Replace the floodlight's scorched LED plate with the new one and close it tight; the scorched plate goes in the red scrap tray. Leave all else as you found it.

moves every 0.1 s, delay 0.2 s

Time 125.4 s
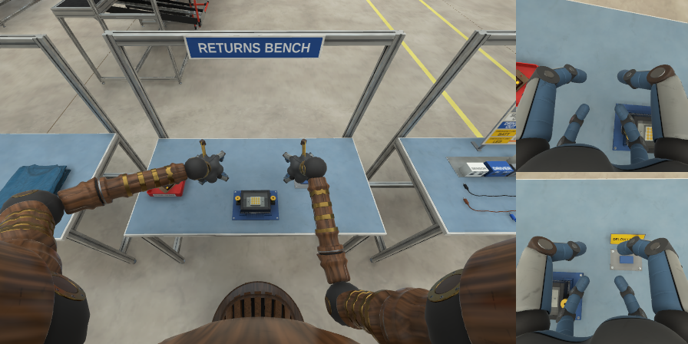C556 R545707395495580560571545446080t500450678i549500678m500549679r451500679e560675251 L444707395503580561560450563079t500550679i549500679m500450679r450500678e360621296

R503499501
hold
hold
L501499499
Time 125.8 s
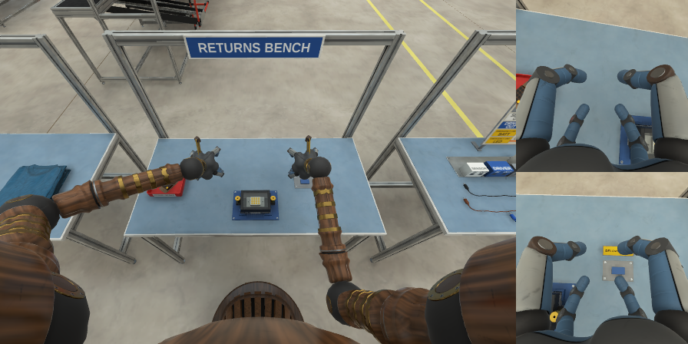C556 R549705399497576565572547449080t500450678i550500679m500550679r451500679e561675251 L439705399501576565560447560079t500550679i549500679m500450679r450500678e358621294

hold
hold
hold
hold
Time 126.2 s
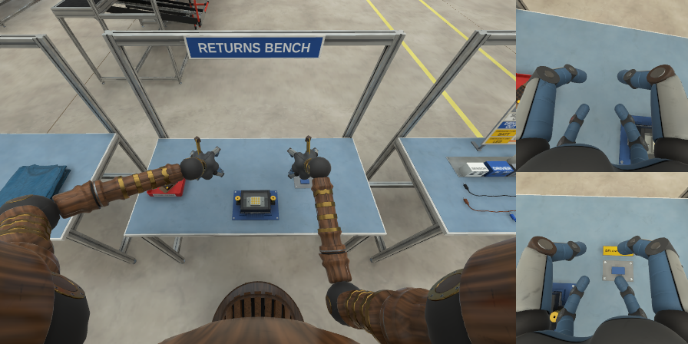C556 R549705399497575566572547449080t500450678i550500679m500550679r451500679e560675251 L439705399501576565560447560079t500550679i549500679m500450679r450500678e358621294

hold
hold
hold
hold
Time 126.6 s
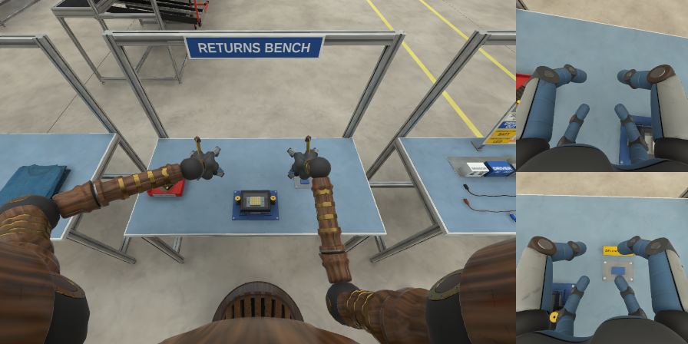C556 R549705399497575566572547449080t500450678i550500679m500550679r451500679e560675251 L439705399501576565560447560079t500550679i549500679m500450679r450500678e358621294

hold
hold
hold
hold
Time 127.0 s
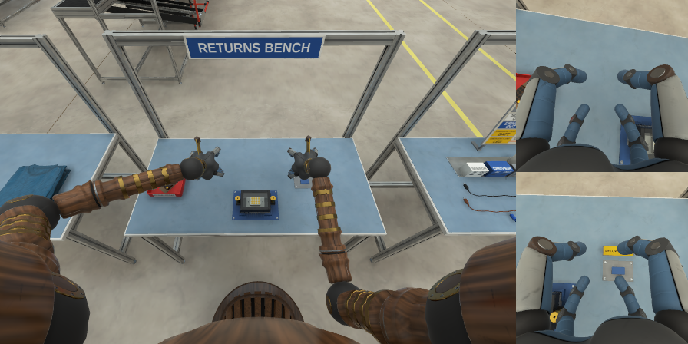C556 R549705399497575566572547449080t500450678i550500679m500550679r451500679e560675251 L439705399501576565560447560079t500550679i549500679m500450679r450500678e358621294

done
